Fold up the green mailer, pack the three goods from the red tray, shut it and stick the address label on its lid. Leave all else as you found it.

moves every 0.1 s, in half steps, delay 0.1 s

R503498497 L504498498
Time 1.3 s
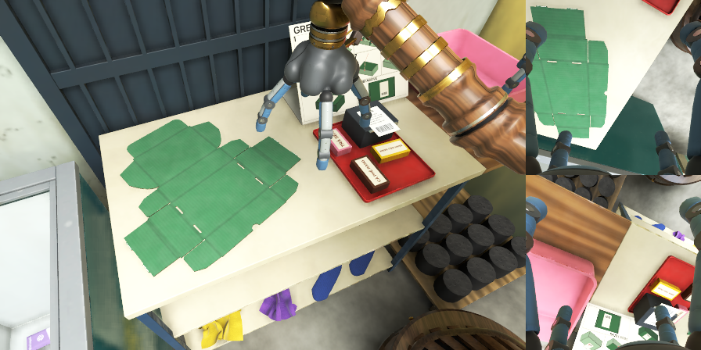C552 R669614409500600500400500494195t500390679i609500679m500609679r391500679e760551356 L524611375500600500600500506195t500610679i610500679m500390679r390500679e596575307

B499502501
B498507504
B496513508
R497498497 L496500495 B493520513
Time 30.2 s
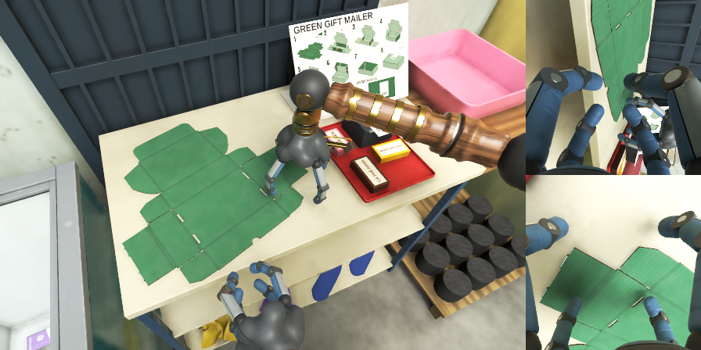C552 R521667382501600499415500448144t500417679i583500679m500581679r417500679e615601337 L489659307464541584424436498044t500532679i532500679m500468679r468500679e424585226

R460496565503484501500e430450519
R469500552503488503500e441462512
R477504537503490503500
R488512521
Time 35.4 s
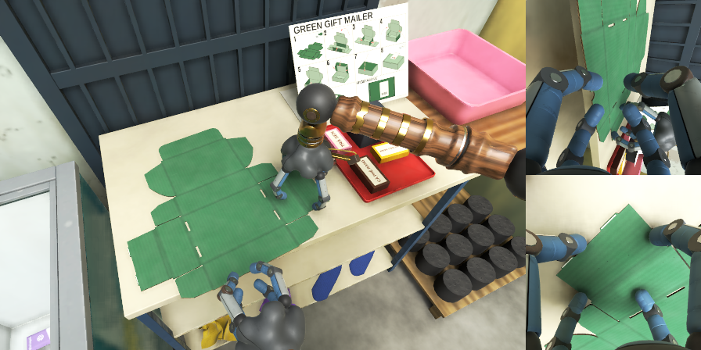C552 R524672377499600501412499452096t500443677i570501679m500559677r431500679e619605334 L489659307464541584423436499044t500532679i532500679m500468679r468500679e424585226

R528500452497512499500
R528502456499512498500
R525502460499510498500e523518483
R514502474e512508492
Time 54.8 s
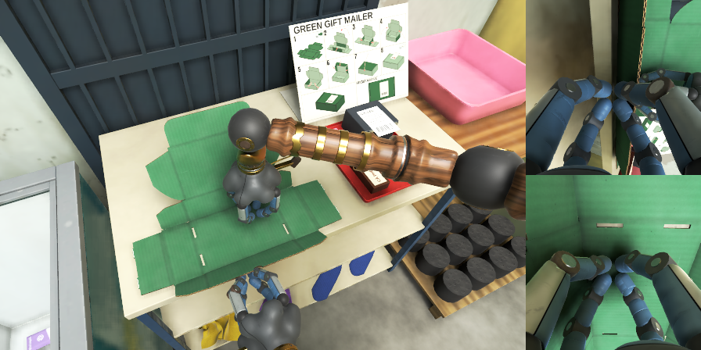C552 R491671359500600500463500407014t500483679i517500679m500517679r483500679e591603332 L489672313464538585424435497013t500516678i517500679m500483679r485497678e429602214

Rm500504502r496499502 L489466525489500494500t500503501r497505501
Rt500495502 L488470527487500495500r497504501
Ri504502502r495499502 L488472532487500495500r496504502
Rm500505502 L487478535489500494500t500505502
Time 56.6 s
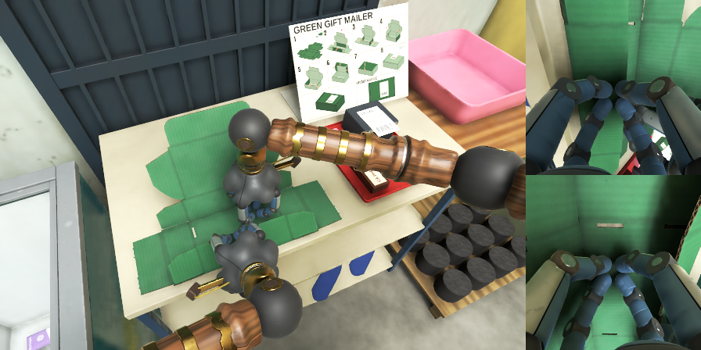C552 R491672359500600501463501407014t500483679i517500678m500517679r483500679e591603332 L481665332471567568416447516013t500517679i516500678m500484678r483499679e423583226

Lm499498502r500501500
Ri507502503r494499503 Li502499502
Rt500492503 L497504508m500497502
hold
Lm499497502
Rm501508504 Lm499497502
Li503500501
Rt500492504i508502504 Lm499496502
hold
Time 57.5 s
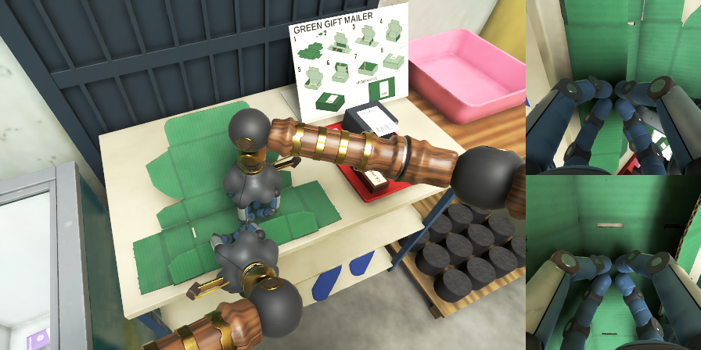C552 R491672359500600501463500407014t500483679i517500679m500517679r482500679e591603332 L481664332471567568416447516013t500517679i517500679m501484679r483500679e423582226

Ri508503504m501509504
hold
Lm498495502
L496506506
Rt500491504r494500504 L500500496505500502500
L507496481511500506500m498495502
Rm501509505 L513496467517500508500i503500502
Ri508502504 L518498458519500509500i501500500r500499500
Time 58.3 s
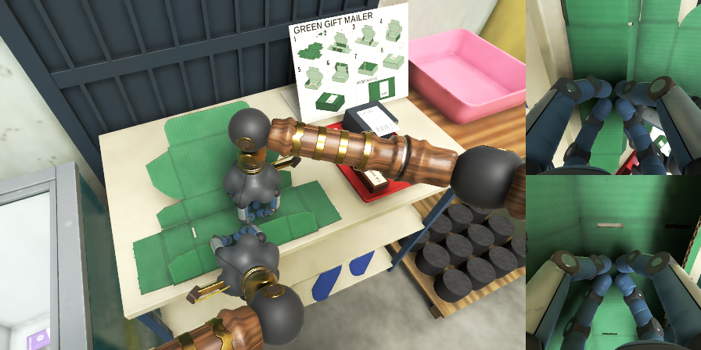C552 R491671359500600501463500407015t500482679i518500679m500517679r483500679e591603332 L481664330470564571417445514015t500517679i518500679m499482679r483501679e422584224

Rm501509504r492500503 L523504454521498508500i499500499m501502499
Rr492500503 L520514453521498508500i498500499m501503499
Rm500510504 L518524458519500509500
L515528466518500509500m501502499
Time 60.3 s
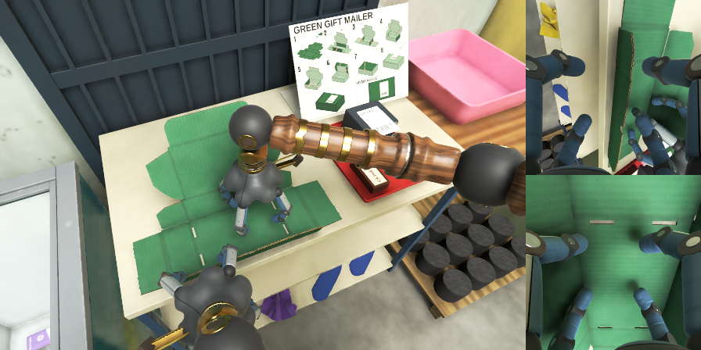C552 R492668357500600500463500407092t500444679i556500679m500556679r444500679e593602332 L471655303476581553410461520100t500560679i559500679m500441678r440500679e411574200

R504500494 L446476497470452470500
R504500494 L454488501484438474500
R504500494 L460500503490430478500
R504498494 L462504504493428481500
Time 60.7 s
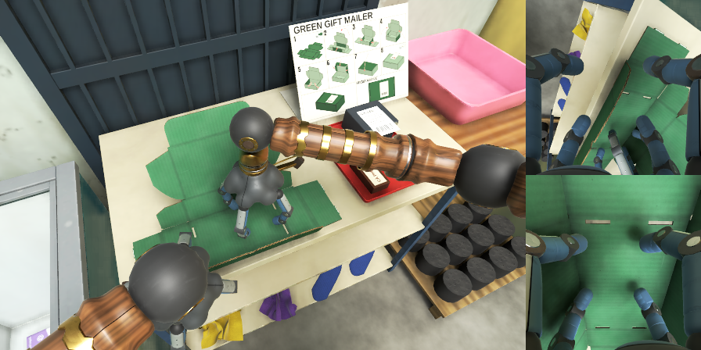C552 R492668355500600500463500407093t500443679i556500679m500556679r443500679e594603332 L458650301482595526402485486103t500562679i561500679m500439678r438500678e409569199

R504498494 L465506505495430485500e515536513
R504500494 L465506505495430485500
R504500494 L465506505495430485500
R504498494 L464506503495430485500
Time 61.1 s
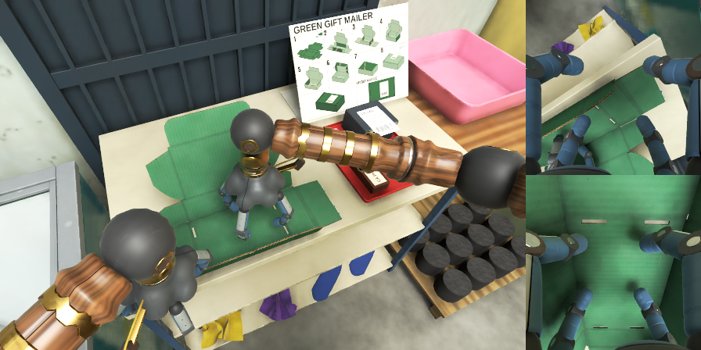C552 R492668354500600500462500407093t500443679i556500679m500556679r443500679e595604332 L450651302484598514419496442103t500562679i561500679m500439678r438500678e412578200

R504498494 L464506503495430485500e516532510
R504498494 L464508503495430485500e514528511
R504500494 L467516504495430485500e518534509
R502500495 L471530505495434485500e521540508
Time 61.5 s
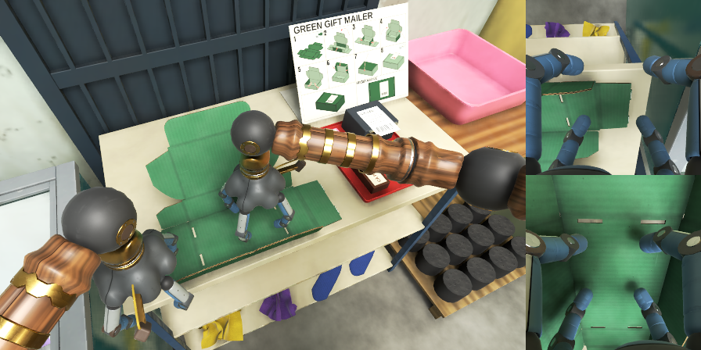C552 R493668353500600500463500407093t500443679i556500679m500556679r443500679e595604332 L442653303493600504461500408103t500562679i561500679m500439678r438500678e415585201

R502498495 L485550505497452488500e523540507
R504498494 L503566507500478496500e522538510
R504504494 L511552506
R503512497 L510522502
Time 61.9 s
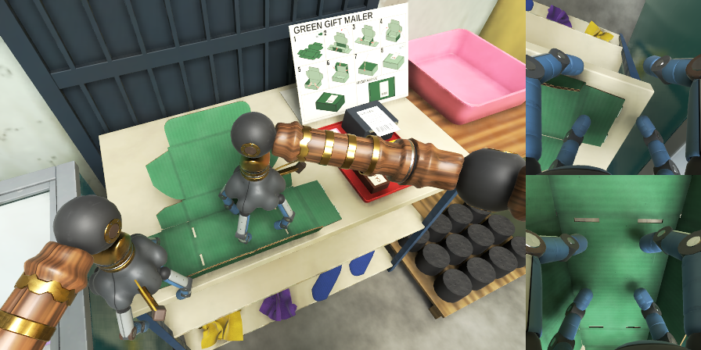C552 R493668352500600500463500407093t500443679i556500679m500556679r443500679e595605331 L439664304502600499497499400103t500562679i561500679m500439678r438500678e420594201

R504514498
R504516498
R502516499
R502518499
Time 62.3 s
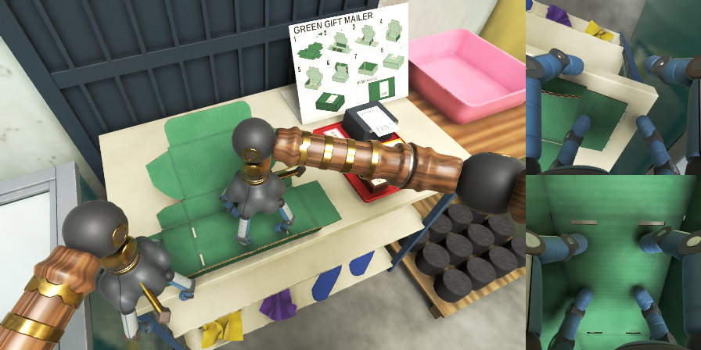C552 R493671352500600500463500407093t500444679i557500679m500556679r443500679e595606331 L440667304501600500496500400103t500562679i561500679m500439678r438500678e421596201

R504520498
R504520498
Rm499501501
hold
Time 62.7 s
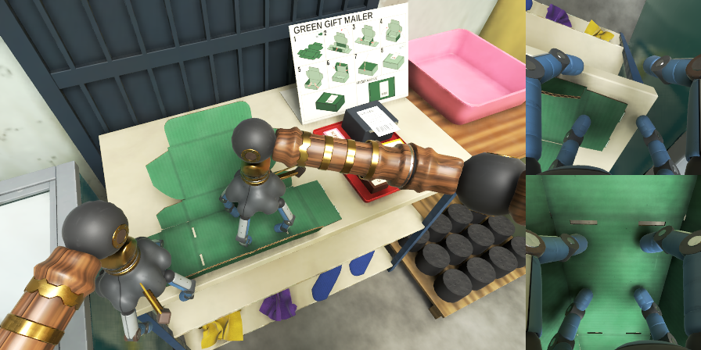C552 R493672352500600500463500407093t500444679i557500678m500556678r443500678e595606330 L440667304501600500496500400103t500562679i561500679m500439678r438500678e421596201

hold
Rt500499500 L497508508
Ri500500501 L492522521498502501500
Rr500500501 L489518534505508497500
L488502541520510495500
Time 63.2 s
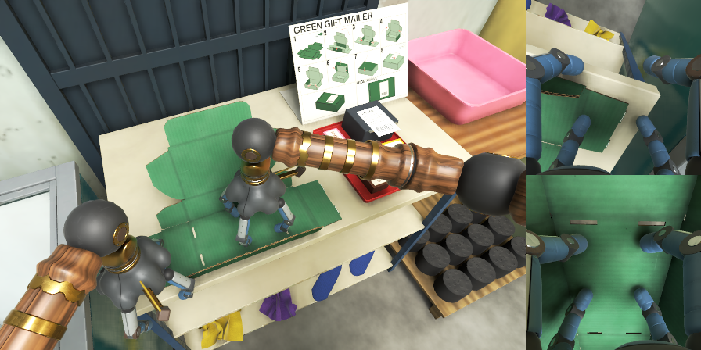C552 R493672352500600500463500407093t500443679i557500678m500556678r443500678e595606330 L438670306501600499496499400103t500562679i561500679m500439678r438500678e422596204

R504520498 L483492543524508489500
Rm498501501 L480492547516504482500
Ri499500502r499500502 L489492552507498481500e506492537
L503492554501496484500
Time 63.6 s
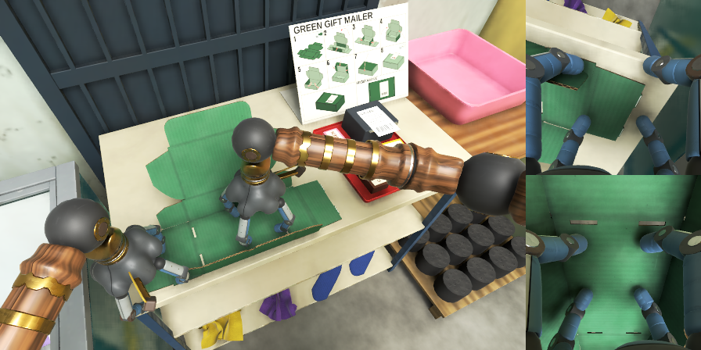C552 R493672352500600500463500407093t500443679i557500678m501556679r444500678e595606330 L435670316510599511490512401103t500562679i562501679m500439678r438500678e423598204

Rt500499501i499500502 L521490550496496486500
L535488541489496485500i500498500
Rt500501500i499499501 L547486529488496492500
L552486518490496502500i501498500
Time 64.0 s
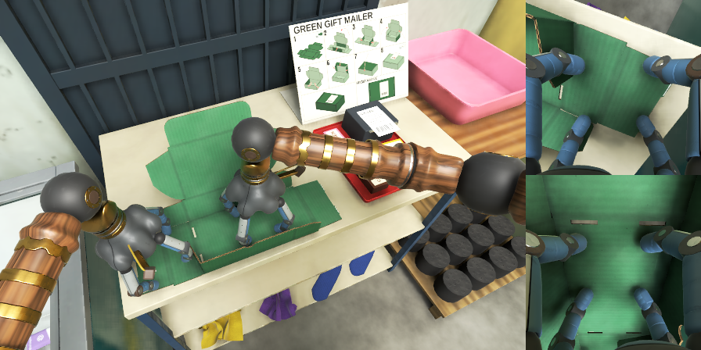C552 R493671352500600500463500407094t500443679i557500679m500557679r444500679e595606330 L439668327522597508494509401103t500562679i561501679m500439678r438500678e425595217

Rr498499501 L524494500497498508500
L476504480506502508500i502499500e487500473
Rr498499501 L441510468513502505500e479506446
L431512466515504504500e483510440
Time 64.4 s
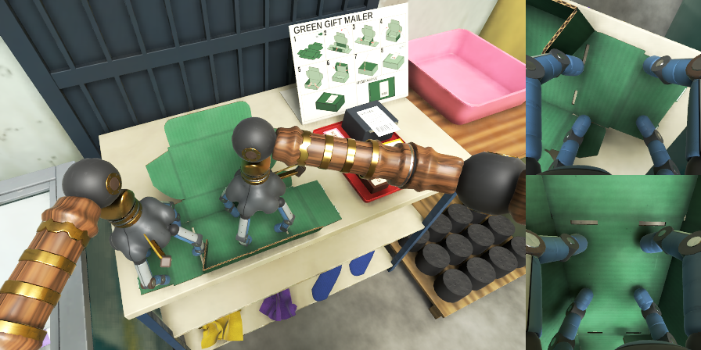C552 R493671352500600500463499407094t500443679i557501679m500557679r444500679e595606330 L444667328519598505495506400103t500562679i561499679m500439678r438500678e426594218

L439510478508518507500
Ri499499501 L450504497499540512500i500501500
Rr498500501 L455500521493552514500
L453498542495554513500
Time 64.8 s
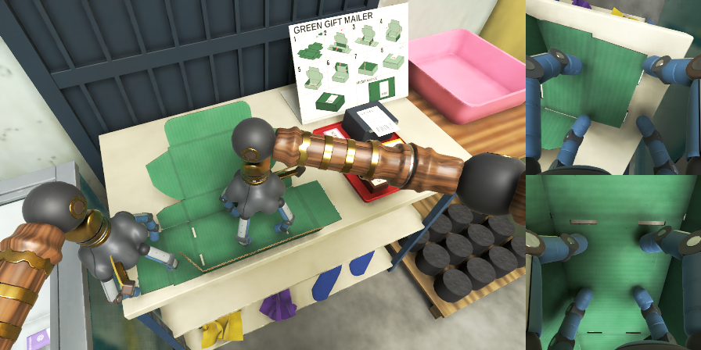C552 R493671352500600500463500407093t500443679i557500679m500556679r444500679e595606330 L428669323514599509478512403103t500562679i562499679m500439678r438500678e422593212

Rm499502500 L453500555496546511500
Rt500499500 L454502563498534510500e526458594
L472504564499524512500
Rr497499502 L495504555501514511500
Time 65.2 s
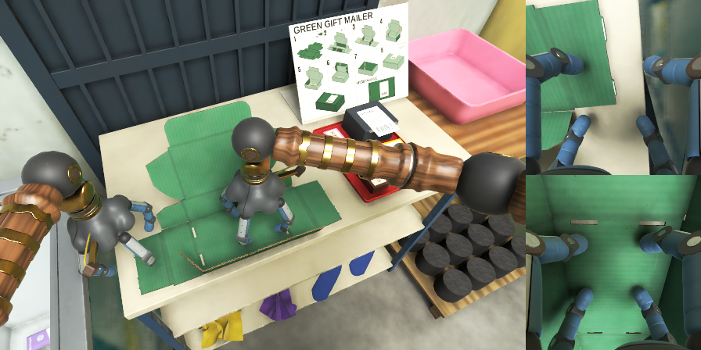C552 R493671352500600500463500407093t500444679i557500679m500557679r444500679e595606330 L417670334509600502445507417103t500562679i562500679m500439678r438500678e425583230

L522504538502506508500
L541502521
L545498497498498496500
Rm499501501 L538492473494494483500
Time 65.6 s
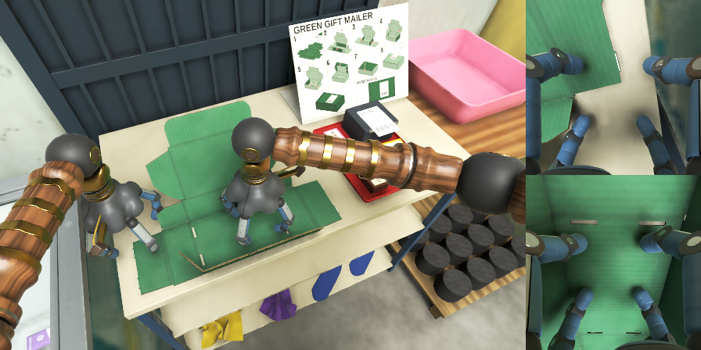C552 R493671352500600500463500407094t500443679i557500679m499557679r444500679e595606330 L420671342504600501439504421103t500562679i562500679m500439678r438500678e430581239

L533490456495496480500e487512466
Ri499498501m500501501 L531494448500504487500e477516447
L535496451505504496500e478520442
L544496462504494500500m501499500e484522450
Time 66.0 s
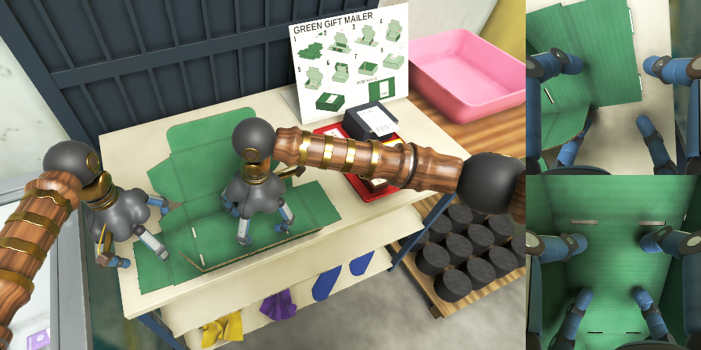C552 R493671352500600500463500407094t500443679i557500679m499557679r444500679e595606330 L427669336514599499441508420103t500562679i562500679m499439678r438500678e427584231

R504522498 L552496480504482498500m502500501e495522469
Rr496500501 L556496498501470497500
L559494512499470498500m502499501
Rm500502500 L562494520498478501500
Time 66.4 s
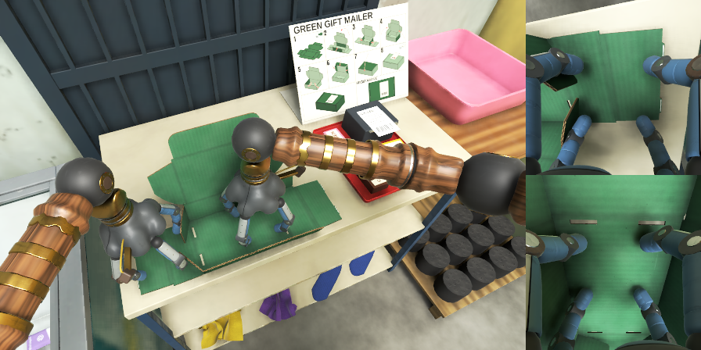C552 R493671352500600500462499407094t500443679i557500679m499557679r444500679e595606330 L438668329514599505452511413103t500562679i562500679m500439679r438500678e424589222

L562494524499490503500
Rm501502500r496500502 L559492528498498505500i500499500m502498500
L541492523
L517496517i501499500e507490525
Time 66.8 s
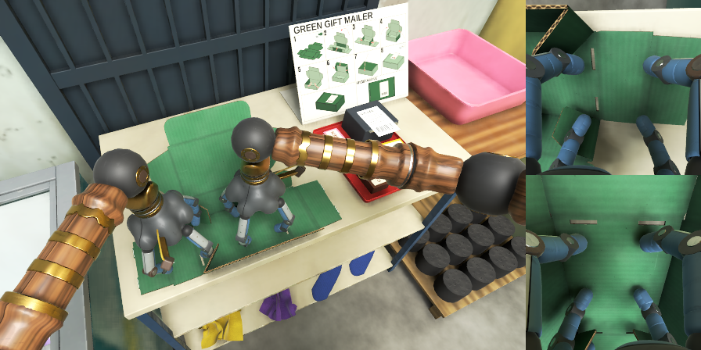C552 R493671352500600500462500407094t500443679i557500679m499557679r444500678e595606330 L449667333512599506461510408103t500562679i561501679m500439679r438500678e428591227

L501498511m500498499
L497500508
Ri498499501m501501501r495500502 L498500505i501499501m499498500
L499500503
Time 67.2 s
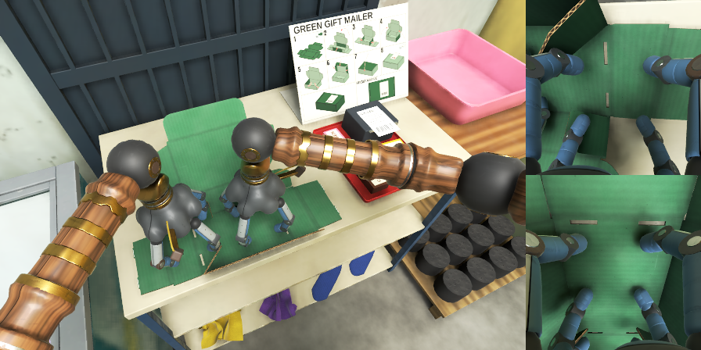C552 R493671352500600500462500407095t500443679i557500679m500557679r444500679e595606330 L453666337511599505461509408104t500562679i561500679m501438679r438500678e429589231

L503500497
L506500489m499500500
Rr495499502 L507500486m499500500
L506500489
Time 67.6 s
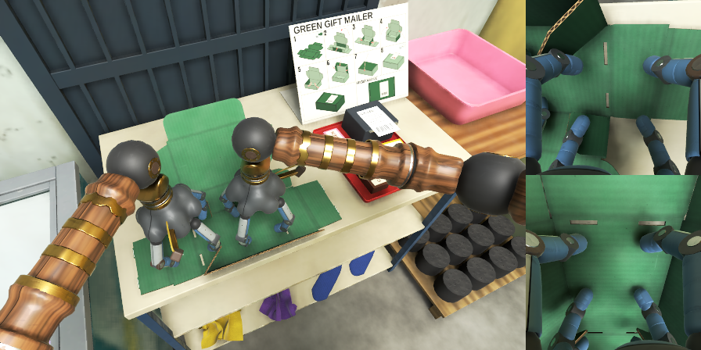C552 R493671352500600499462499407095t500443679i557500679m500557679r444500679e595606330 L453666337511599505461509408105t500562679i562499679m500437679r438500678e429590230

L504500494i500501499
Rm501500500 Lm500501500
Rt500501500 L483502492500500500500
Rr494499502 L455506483501500497500
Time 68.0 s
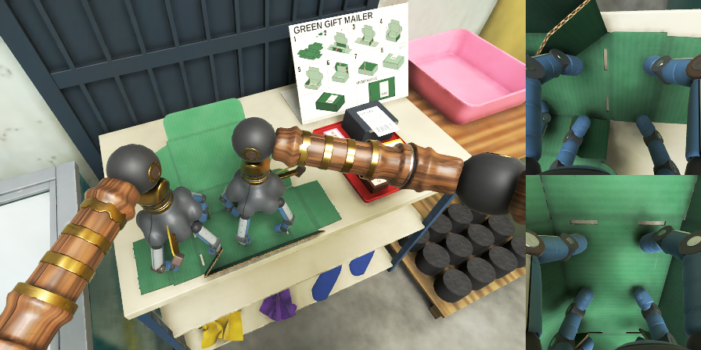C552 R493671352500600499462499407094t500443679i557500679m500557679r444500679e595606330 L453666335511599505461509408105t500562679i561499679m500437679r438500678e428591228

L435506475i501501500m500501500e485498472
L433504474e484492474
L434500476499500503500e484488481
L435498475498500505500
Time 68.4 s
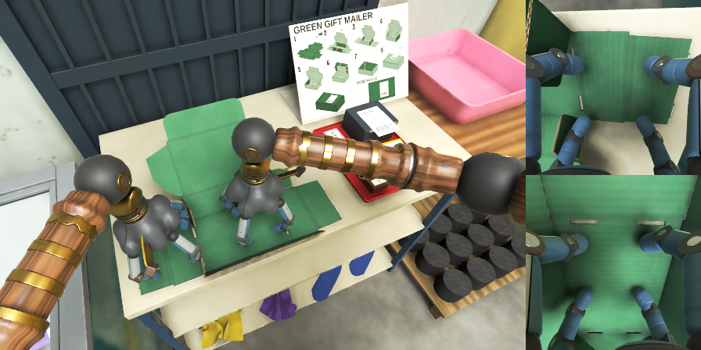C552 R493671352500600500462500407093t500444679i557500679m500557679r444500679e595606330 L441668330513599506461510408104t500562679i562500679m500438679r438500678e425590222

Rt500499500 L453496480498500505500
L482498491
Rr494500502
hold
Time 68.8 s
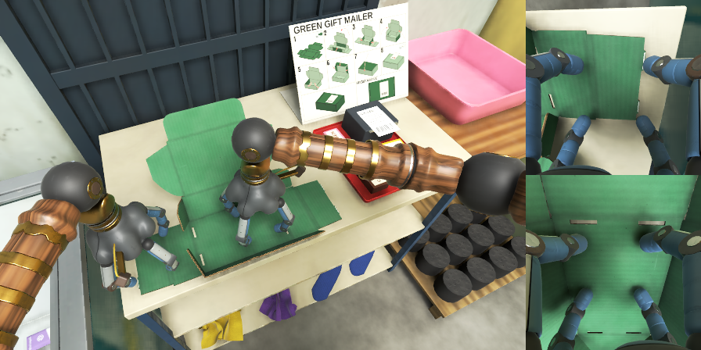C552 R493671352500600500462500407094t500443679i557500679m500557679r444500679e595606330 L431667326510599505461508408104t500562679i562500679m500438679r438500678e423589219

hold
hold
L500498500499516503500t500504500i504500500m500496500r496500500
L497498499498530505500t500509500i509500500m500491500r491500500
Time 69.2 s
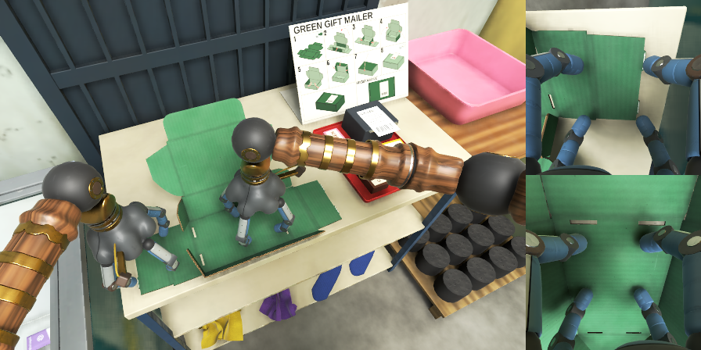C552 R493671352500600500462500407094t500443679i557500679m500557679r444500679e595606330 L431667326510599505461508408104t500562679i562500679m500438679r438500678e423589219

Ri498500501r493500502 L496498500501534506500t500514500i514500500m500485500r486500500
L496496500501536506500t500517500i518500500m500482500r483500500
L497496499500536504500r487500500e497482512
L499498498500536504500
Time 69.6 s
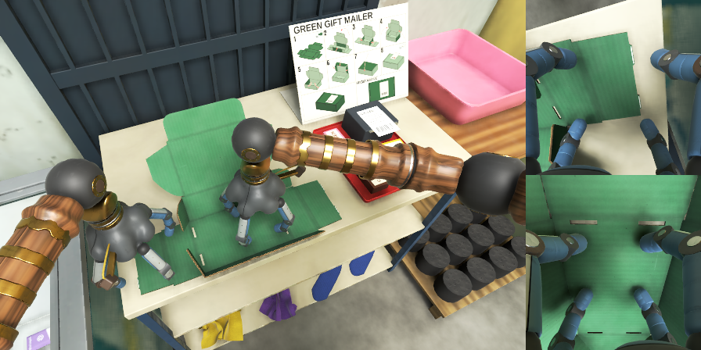C552 R493671352500600500462500407094t500443679i557500679m500557679r444500679e595606330 L430667326507600502439506421131t500575679i575500679m500425679r425500679e422586220

L497498499501536506500
L497500499499536507500
L497502499498534505500
L497504499500532504500
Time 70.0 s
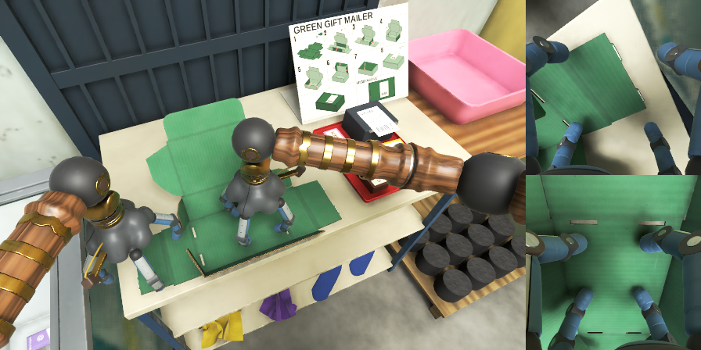C552 R493671352500600500462500407094t500443679i557500679m500557679r444500679e595606330 L429667325503600501419503442145t500582679i582500679m500418679r418500679e421583221

L499506498500528504500e499490507
L499510498499522503500
L500510500501512502500
Rm501499500 L502512499
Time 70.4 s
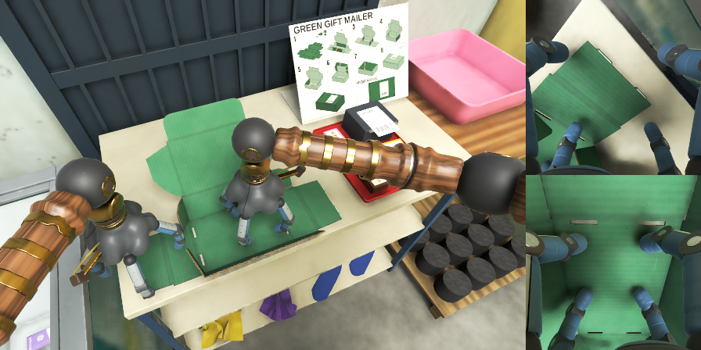C552 R493671352500600500462500407094t500443679i557500679m500557679r443500679e595606330 L428668325500600500408500461145t500582679i582500679m500418679r418500679e421581222

L502512499500500500500
Rr492499502 L500512500
L501512502
L503512501
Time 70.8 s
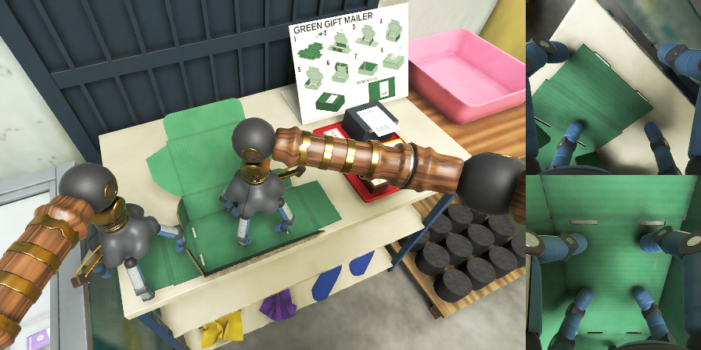C552 R493671352500600500462500407094t500443679i557500679m500557679r443500679e595606330 L428671325500600500407500463145t500582679i582500679m500418679r418500679e421583222

Rm502499501 L502508499
hold
hold
hold
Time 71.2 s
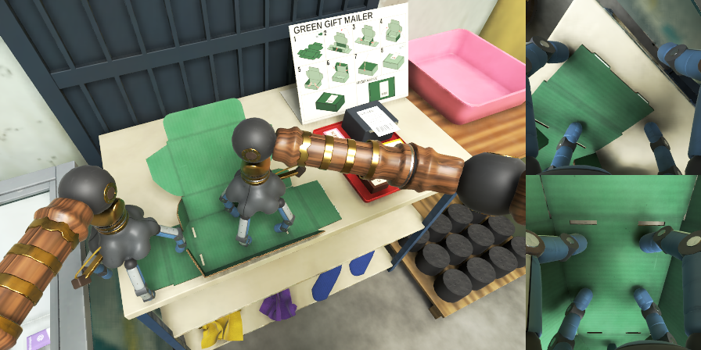C552 R493671352500600500462500407094t500443679i556500679m500556679r443500679e595606330 L428672325501600501407501463145t500582679i582500679m500418678r418500679e421583222

Lt500492500i494500500m500506500r506500500
Lt500486500i488500500m500512500r512500500
Rr493500502 L502506499i487500500m500513500r513500500
Lt500493500i488500500m500513500r512500500
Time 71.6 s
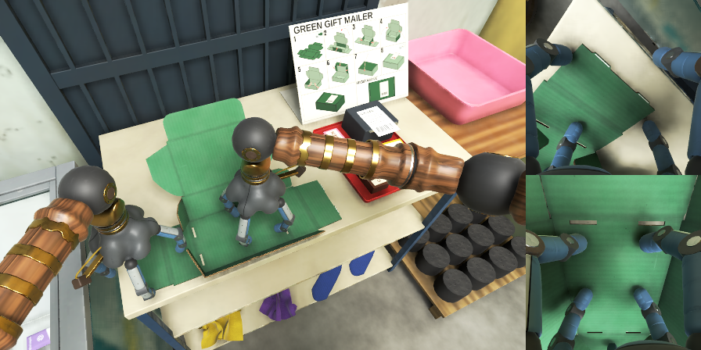C552 R493671352500600499462499407094t500443679i556500679m500556679r443500679e595606330 L428672325502600501407502463133t500572679i576500679m500419678r425500679e422583222

Rm501500500 Lt500494500i488500500m500513501r511500500
Rt500501500 Lt500497500m500513501r505500500
Ri499500502 Lt500496500i499500500m500512501r505500500
Lt500500501m500501500r501500500
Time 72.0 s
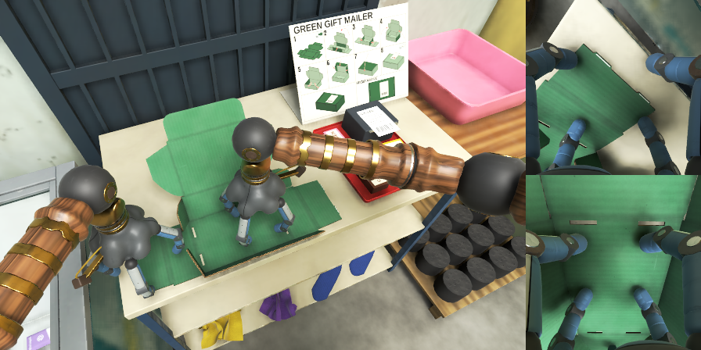C552 R493671352500600499462499407094t500443679i556500679m500557679r443500679e595606330 L428672325502600501407502463119t500566679i571501679m500427679r434500679e422583222

Lt500497500i494499500m500505500r506500500
Ri500500501 Lt500494499i488499499m500510499r510500498
Rt500499500 Lt500492498i485500499m500513499r513500498
Lt500494499
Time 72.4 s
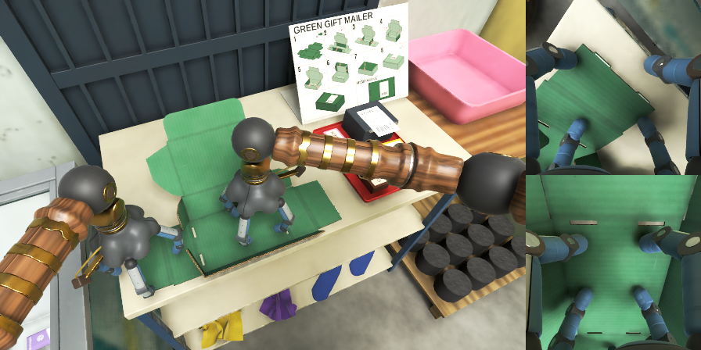C552 R493671352500600500462500407093t500444679i556500679m500557679r443500679e595606330 L428672325502600501407502463112t500561678i572500679m500430678r434500679e422583222

Rm501500500 Lm500508500
hold
Ri500500501
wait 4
Ri501500501
Rr493500503
hold
hold
hold
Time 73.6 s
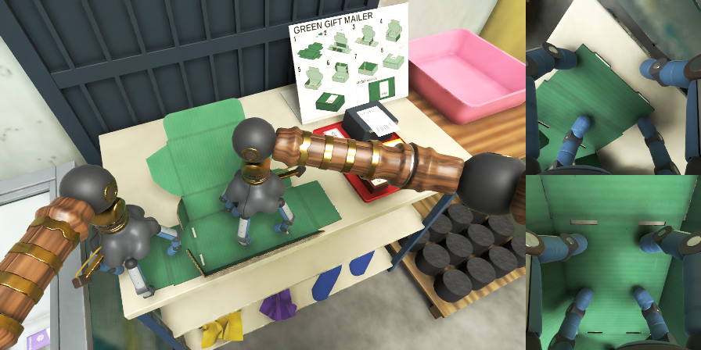C552 R493671352500600500462500407094t500443679i557500679m500557679r443500679e595606330 L428672325501600500407501463099t500557678i572500679m500438678r434499679e422583222

hold
hold
Rr492499502 L502492499500500504500
Rm500501500 L502478499499500507500
L505466502497500508500
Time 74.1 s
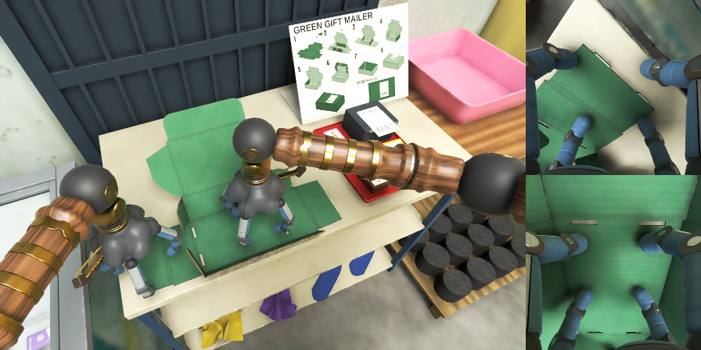C552 R493671352499600500462500407094t500443679i557500679m501557679r444500679e595606330 L428672325501600500407501463099t500557678i571500679m500438678r434499679e421583222

L508458503497500508500e494472516
Rm499500500 L513456505498500510500t500505501i489500500m500498501r505501500e495470518
L516456506498500510500i487500500r506501500e499472521
L521458508497500508500i486501499r507501500
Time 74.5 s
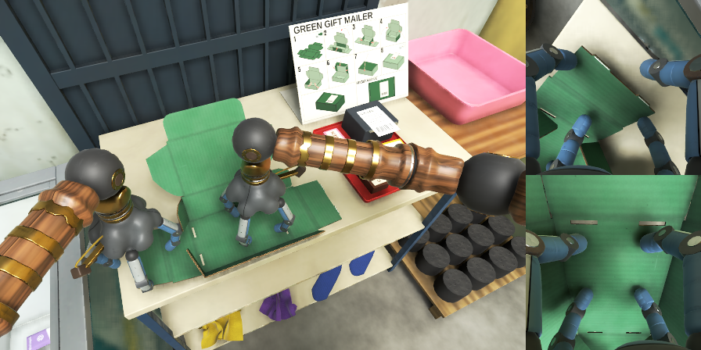C552 R493671352499600500463500407094t500443679i557500679m501557679r444500679e595606330 L429663326494600498407494463098t500558678i571499679m500440678r434499679e420578225

Rr491499501 L522460510497500508500i485501498r509501499
L525464511497500508500i484501498r510501499
Ri500499502 L523470511496500506500i483501498r511501498
Rm499501500 L519476509498500505500i482500497r512501498
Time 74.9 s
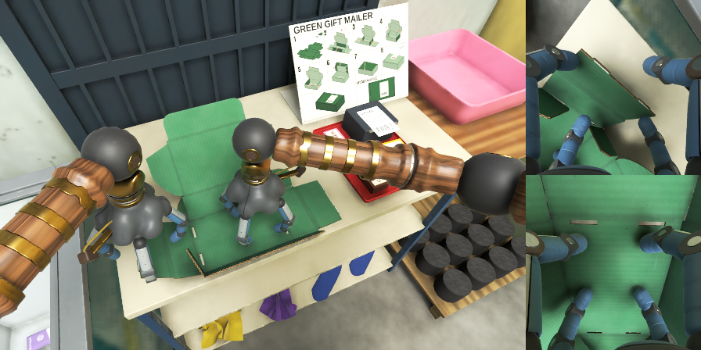C552 R493672352500600500463500407094t500443679i557500678m500557679r443500679e595606330 L434655327488599496408487463103t500562679i569500680m500439679r433500680e420573229

Rr492500502 L516482506499500503500i480500497r513500498
Li479500496r515500497
Ri501499502 L503496503498500501500i478500496r516500497
Li477500496r517500497
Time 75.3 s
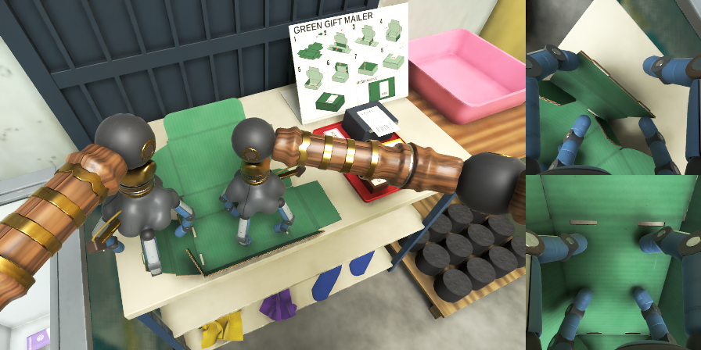C552 R493672352500600500462500407094t500443679i556500679m499557678r443500678e595606330 L437651328485599495408484463103t500562679i568500680m500439679r432500680e421571232

Ri502499502m500501501 L501500502500500500500i476500495r519500497
Li475500495r520500497
Rr493500503 Li474500494r521500496
Rm501501501 Li472500494r522500496
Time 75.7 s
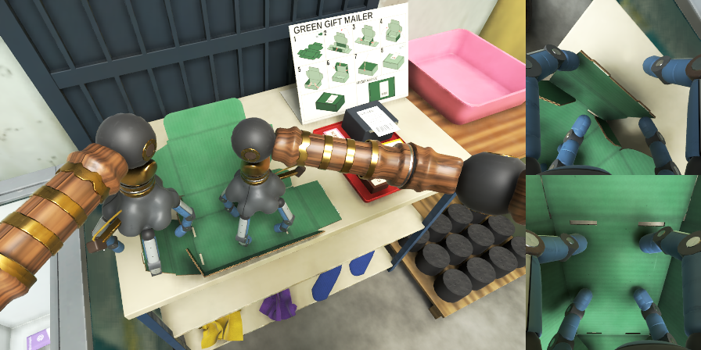C552 R493671352500600500462500407094t500443679i556500679m499557679r443500678e595606330 L437651328485599494408484463103t500562679i568500680m500439679r432500679e421571232

Li471500494r523500496
Lt500505500i475500494m500495500r519500496
Ri502499501 L503498501t500511500i481499495m500489500r514500497
Lt500515500i487499497m500484500r507499498
Rm501501500 L503496501t500514500i491499498m500485500r503499499
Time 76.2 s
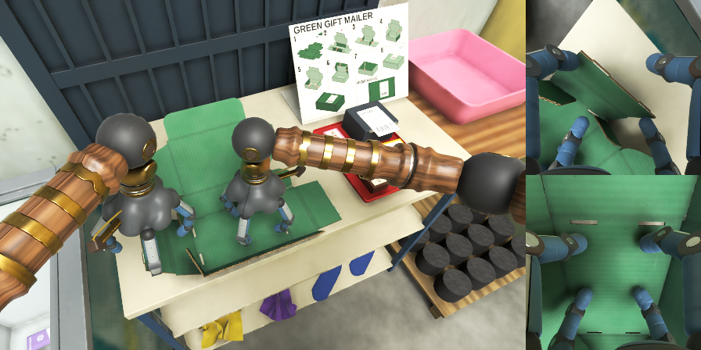C552 R493671352500600500462500407094t500443679i556500679m500557679r443500679e595606330 L437651328485599494408484463117t500569679i568500679m500432679r432500679e421571232

Ri502499501r493501502 Li493499498r501500499
L501496502i496500499r499500500
L500496500t500501500i498500499r497500500
Ri502499502 L500496500i500500499r494500500
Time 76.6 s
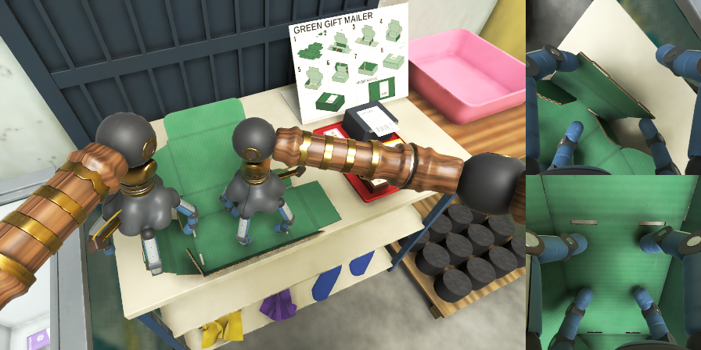C552 R493671352499600500462500407094t500443679i557500679m500557679r443500679e595606330 L437651328485599494408484463140t500580679i568500678m500420679r431500678e421570232

Li508500500r491500500
L503498501i512500501r492500500
Li511500501r494500500
Ri503498502
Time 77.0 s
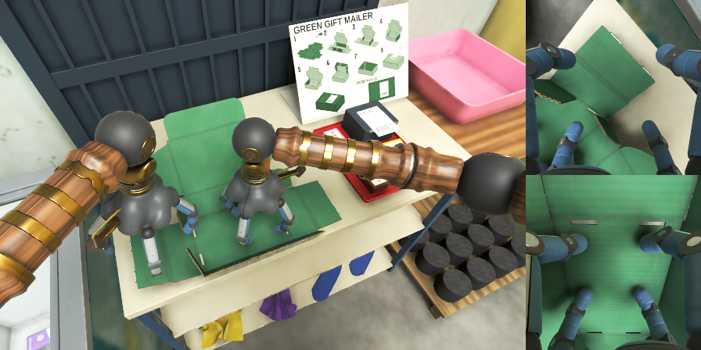C552 R493671352500600500462500407094t500443679i557500679m500557679r443500679e595606330 L437650329485599494408484463140t500580679i575500678m500420679r423500679e421570232

Li503500500
L499500498501500497500t500496500i497500500m500503500r504500500
L486500493510502484500t500490500i490500500m500508500r509500500
L472502487519502469500t500488500i488500500m500512500r513500500
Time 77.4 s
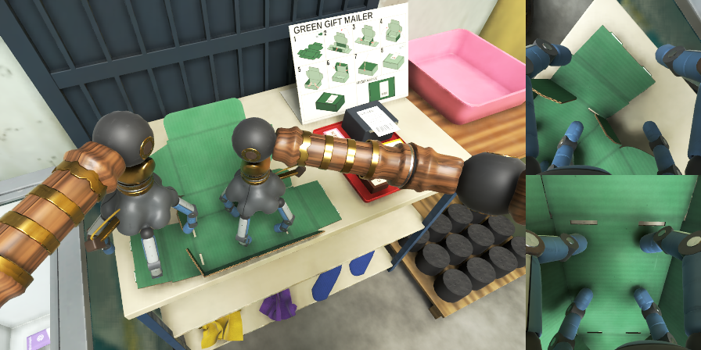C552 R493671352500600500462500407094t500443679i557500679m500557679r443500679e595606330 L437650329488599496408487463137t500578679i577500679m500421679r422500679e421570232

L465502481523500463500t500488500i488500500m500512500r512500500e476536421
Rr492500501 L467504482523500463500t500489500i488500500m500512500r512500500
L479516488522502468500t500489500i488500500m500512500r512500500
Rm500501500 L494530492521504475500t500490500i490500500m500512500r510500500
